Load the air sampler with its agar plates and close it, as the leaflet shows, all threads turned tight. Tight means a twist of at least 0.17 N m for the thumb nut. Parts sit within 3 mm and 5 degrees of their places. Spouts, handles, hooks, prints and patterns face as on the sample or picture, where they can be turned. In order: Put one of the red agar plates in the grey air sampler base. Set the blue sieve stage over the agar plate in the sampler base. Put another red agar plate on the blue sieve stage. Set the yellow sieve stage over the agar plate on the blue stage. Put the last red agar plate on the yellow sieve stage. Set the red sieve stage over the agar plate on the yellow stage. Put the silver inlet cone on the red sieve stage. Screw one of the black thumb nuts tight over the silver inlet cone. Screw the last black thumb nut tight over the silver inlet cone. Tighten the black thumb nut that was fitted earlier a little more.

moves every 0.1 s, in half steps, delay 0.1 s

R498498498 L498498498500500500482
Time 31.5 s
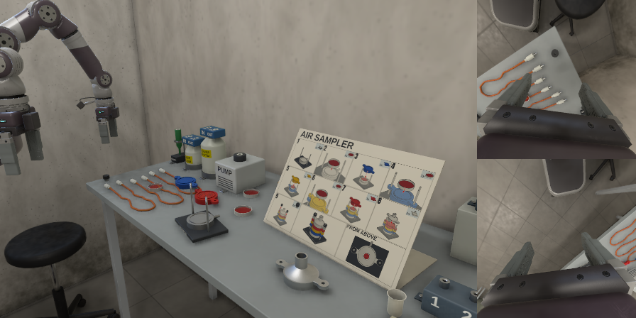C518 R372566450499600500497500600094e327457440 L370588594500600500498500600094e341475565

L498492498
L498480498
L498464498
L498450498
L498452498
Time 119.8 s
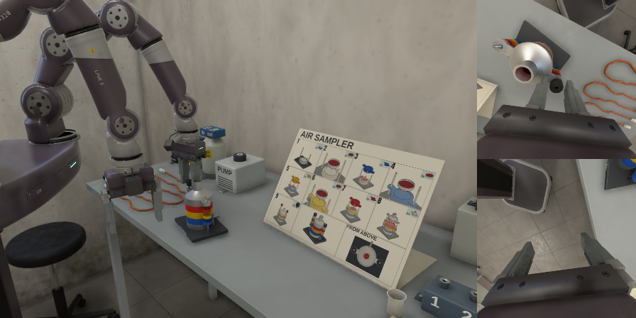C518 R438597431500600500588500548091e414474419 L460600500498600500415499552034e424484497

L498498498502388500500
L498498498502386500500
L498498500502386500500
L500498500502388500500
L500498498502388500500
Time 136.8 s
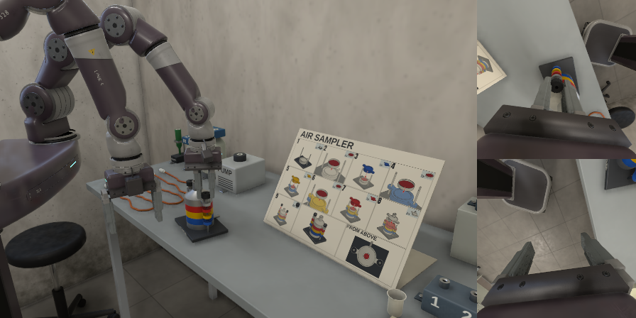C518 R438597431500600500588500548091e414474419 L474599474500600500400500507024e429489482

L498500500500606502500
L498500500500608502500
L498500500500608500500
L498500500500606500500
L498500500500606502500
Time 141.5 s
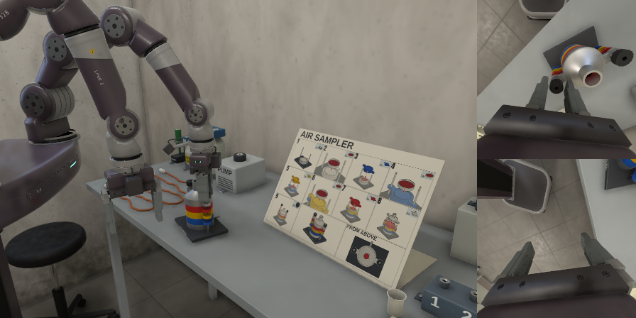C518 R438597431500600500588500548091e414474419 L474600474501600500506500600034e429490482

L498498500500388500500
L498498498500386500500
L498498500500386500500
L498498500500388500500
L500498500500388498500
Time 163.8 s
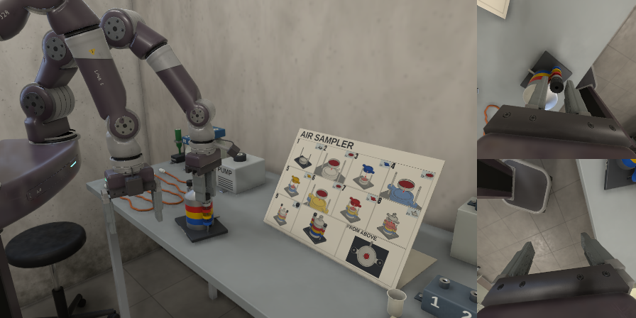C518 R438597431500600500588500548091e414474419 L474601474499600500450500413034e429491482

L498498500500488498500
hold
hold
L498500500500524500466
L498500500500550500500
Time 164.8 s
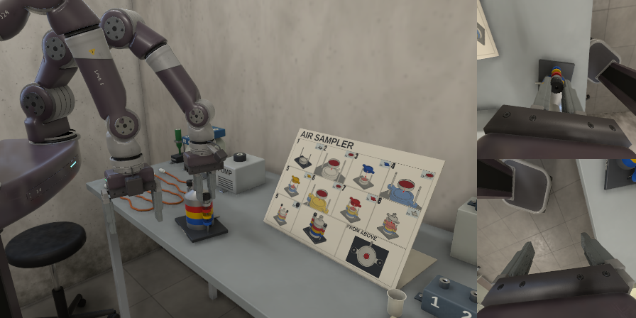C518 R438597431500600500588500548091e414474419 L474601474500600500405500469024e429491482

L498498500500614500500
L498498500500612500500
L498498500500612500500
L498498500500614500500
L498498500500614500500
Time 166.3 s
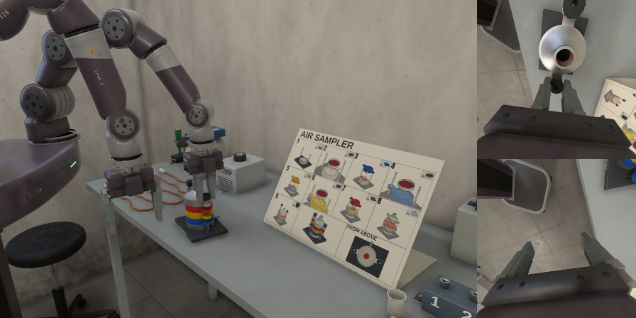C518 R438597431500600500588500548091e414474419 L474601474501600500593500538024e429491482

hold
hold
hold
hold
L498498500500506500500
L498498500500516500500
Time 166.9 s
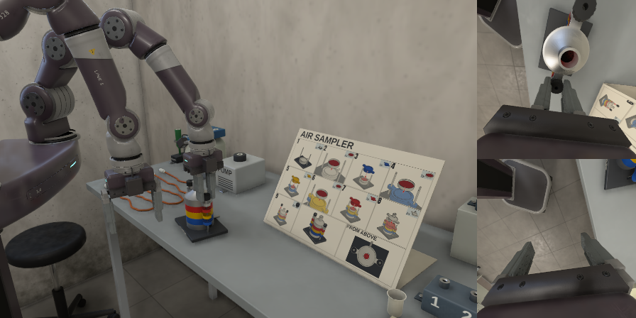C518 R438597431500600500588500548091e414474419 L474601474501600500584500555023e429491482

L498498500500528500500
L498498500500534500500
L498498500500532500500
L498498500500524498500
L498498500500514500500
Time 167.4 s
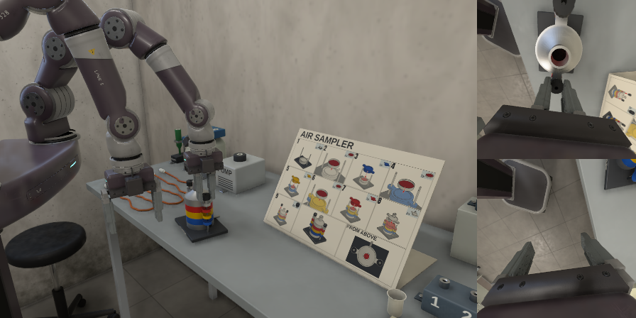C518 R438597431500600500588500548091e414474419 L474601474501600500594500534023e429491482

hold
hold
L498498500500502500521
hold
hold
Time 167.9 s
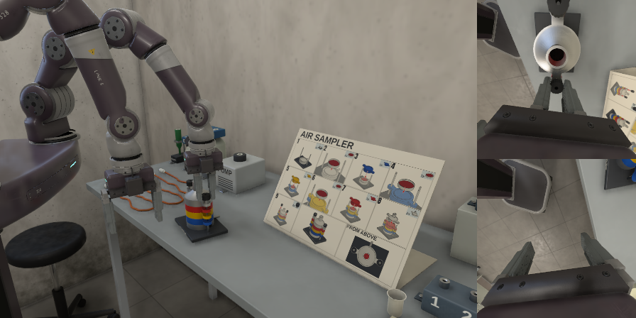C518 R438597431500600500588500548091e414474419 L474601474501600499595499530041e429491482

hold
L498496498
L498488498
L498476500500498500500
L496456502500488500500
L494442506500476500500
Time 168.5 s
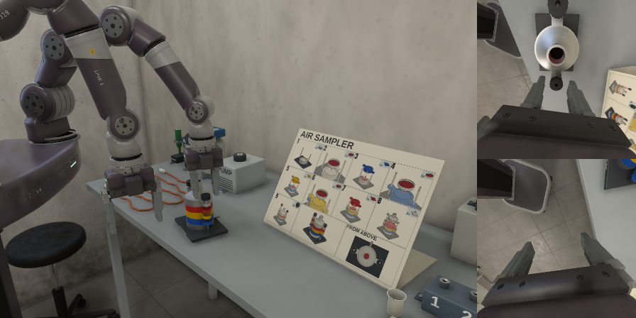C518 R438597431500600500588500548091e414474419 L474598474501600499595500531044e428489483

L492448510502452500500
L488464514502426502500
L489480518500408502500
L489492520500400500500
L487498522500396500500
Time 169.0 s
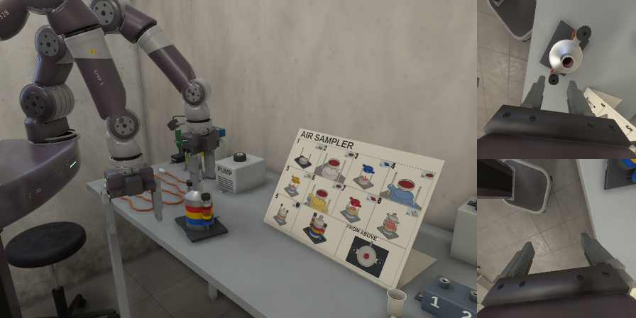C518 R438597431500600500588500548091e414474419 L472588478500600500561500580044e423482485

L487498522500394500500
L485500521500394502500
L485500521500394502500
L487500522502394500500
L487498522502394500500
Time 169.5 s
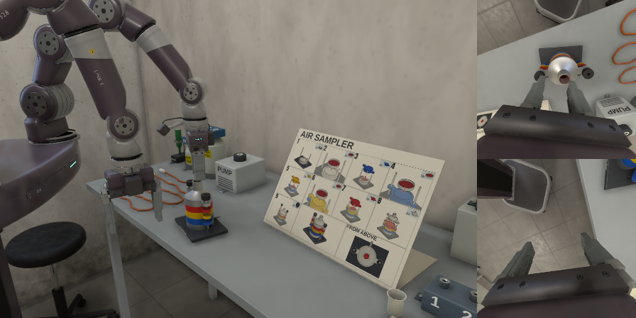C518 R438597431500600500588500548091e414474419 L469588484500600500468500595044e421481488

L485498521500396500500
L487498520500396500500
L487500520502394500500
L485500523502394500500
L485500521500394500500
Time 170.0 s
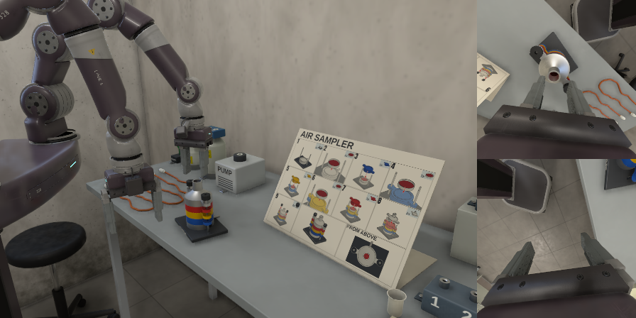C518 R438597431500600500588500548091e414474419 L466588490500600500404500528044e420479491

L487498520500394500500
L487500522502394500500
L487500522502394500500
L487504520500396500500
L487510518500400500500
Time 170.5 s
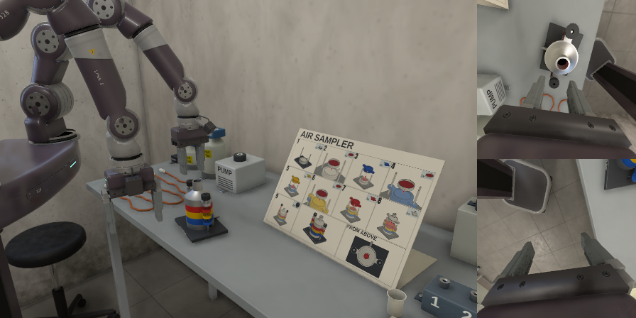C518 R438597431500600500588500548091e414474419 L463589496500600500423500436044e418478494

L489520518502410500500
L488524514502424500500
L492520508500448500500
L494514506500470500500
L498506502500486500500
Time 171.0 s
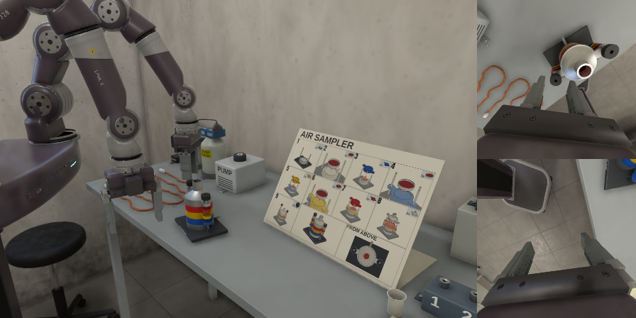C518 R438597431500600500588500548091e414474419 L461594500500600499479499402044e419481497

L498500500
hold
hold
L498504498
L498512498
L496518498
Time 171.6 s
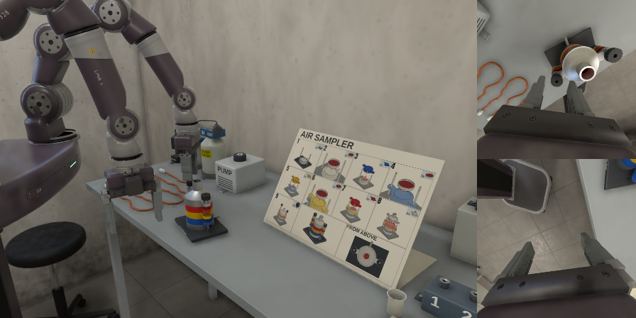C518 R438597431500600500588500548091e414474419 L461595500500600499483499401044e420481497

L496520498
L498518498
L498514498
hold
hold
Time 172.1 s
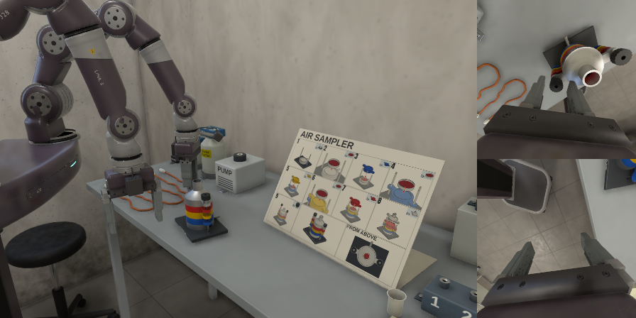C518 R438597431500600500588500548091e414474419 L460600500499600499483499401044e423485497

hold
L500498500500522500460
L500498500500550500460
L500498500500580498460
L498498500500600498500
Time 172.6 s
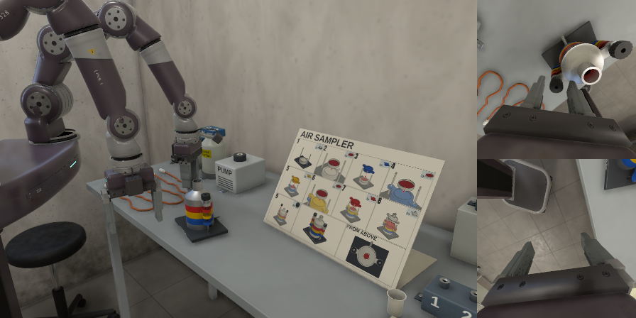C518 R438597431500600500588500548091e414474419 L461600500499600499466499406044e423485497

L498498500500610498500
L498500498498612500500
L498500498498612500476
L498500498498612500500
L498500498498614498500
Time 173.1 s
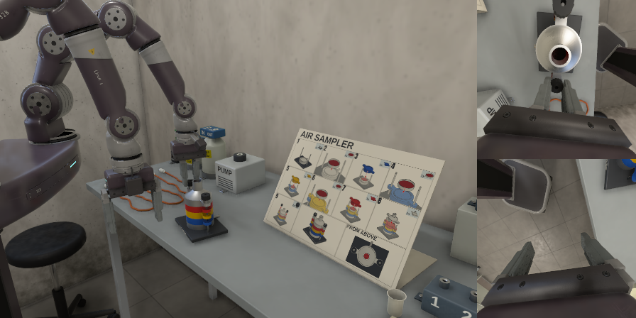C518 R438597431500600500588500548091e414474419 L461600500500600500403500475024e423485497

L498500498498614498500
L498500498500614498500
L498500498500608498500
L498500498500582498500
L498500498500554500500
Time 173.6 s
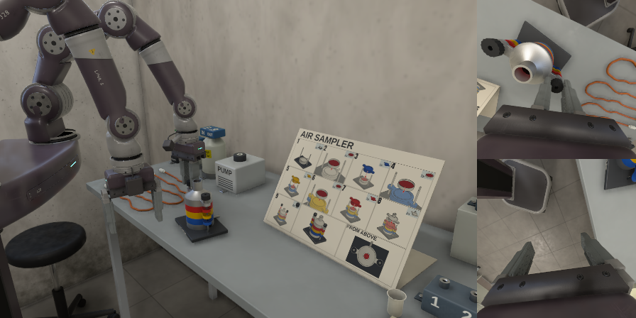C518 R438597431500600500588500548091e414475419 L461600500500600499428500570024e423485497

L498500498500542500500
L498500498498540500500
L498498498498538500500
L498498498500538498500
L498498498500538498500
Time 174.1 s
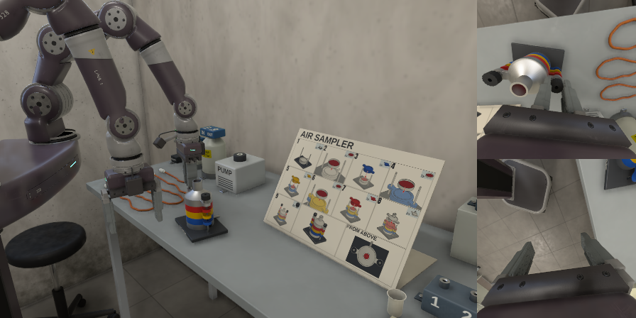C518 R438597431500600500588500548091e414475419 L461601500499600499463501593024e423485497

L498498498498538498500
L498500498498538500500
L498500498498538500500
L498500498500538500500
L498500498500538498500
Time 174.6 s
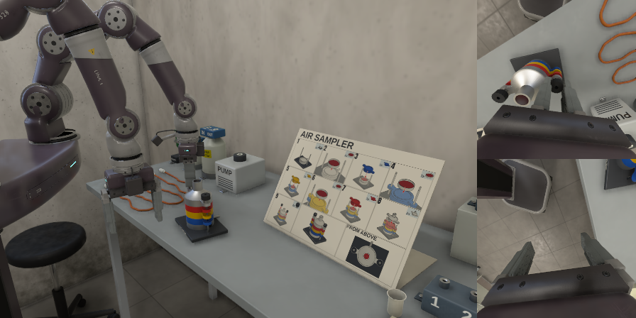C518 R438597431500600500588500548091e414474419 L461601500499600499496501600024e423485497

L498500498498538498500
L498500498498538500500
L498498498500498500500
hold
hold
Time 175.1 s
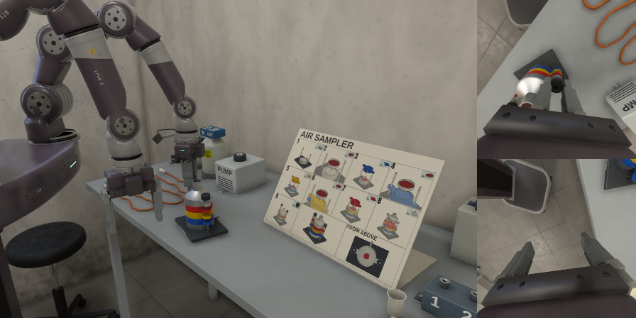C518 R438597431500600500588500548091e414475419 L461601500500600499521501598023e423485497

hold
hold
L498498500500508500500
L498498500500516500500
L498498498500526500500
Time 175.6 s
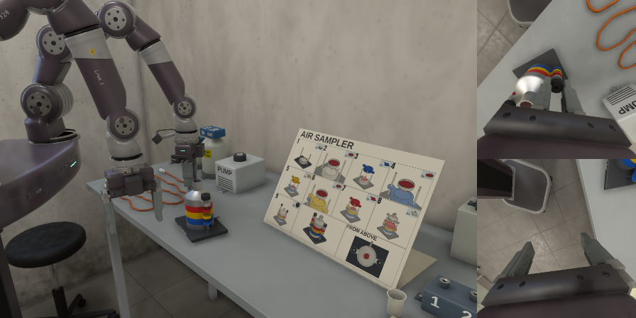C518 R438597431500600500588500548091e414474419 L461601500500600500519500598023e423485497

L498498498500534500500
L498498498500532500500
L498498498500524498500
L498498498500514498500
hold
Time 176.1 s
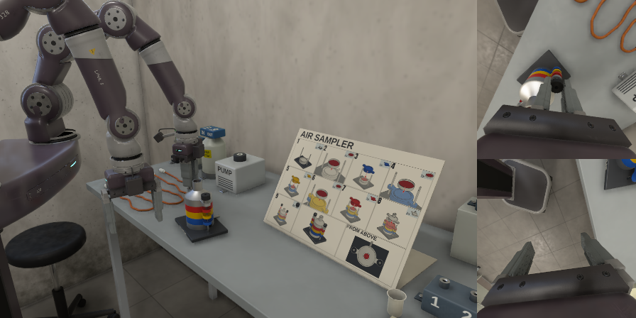C518 R438597431500600500588500548091e414474419 L461601500500600500541500591023e423485497

hold
L498498498500502500521
hold
hold
hold
L498496500
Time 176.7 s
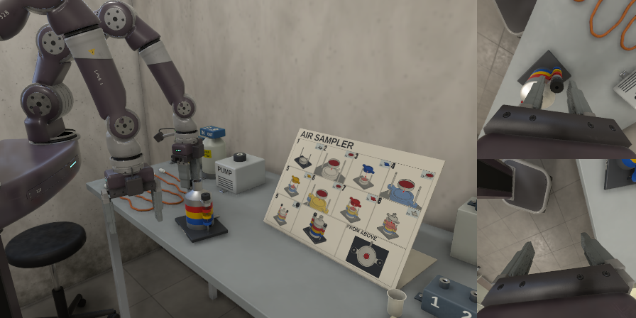C518 R438597431500600500588500548091e414474419 L461601500500600500543500590044e423485497

L498490500
L498480500
L492460498
L484442497
L468430495
